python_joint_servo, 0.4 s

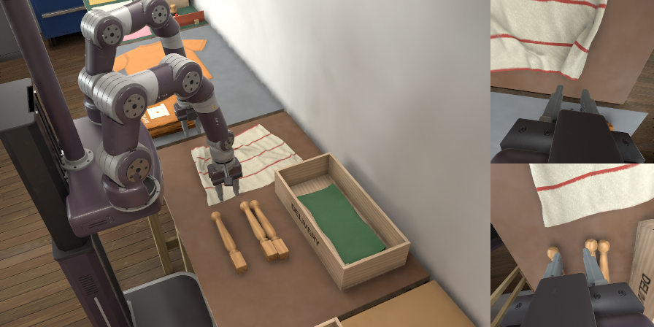R joints -25 13 72 80 -3 14 -63, 335 -66 885, 1 -1 -100, 100 0 1, 41. L joints 22 19 59 95 0 7 -112, 324 294 890, 0 0 -100, -100 0 0, 36. Torso joints 804. Base. Camera 67 -1070 1923, 24 71 -66, 93 -37 -6
right.servo_j([-0.428, 0.223, 1.259, 1.403, -0.048, 0.251, -1.098])
right.gripper.move(0.041)
left.servo_j([0.379, 0.324, 1.034, 1.655, 0.001, 0.126, -1.950])
left.gripper.move(0.036)
torso.move(0.804)
base.move(0.000, 0.000, 0.000)

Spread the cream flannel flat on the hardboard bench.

right.servo_j([-0.680, 0.257, 1.220, 1.377, -0.005, 0.287, -0.888])
right.gripper.move(0.035)
left.servo_j([0.362, 0.358, 1.018, 1.616, 0.005, 0.145, -1.936])
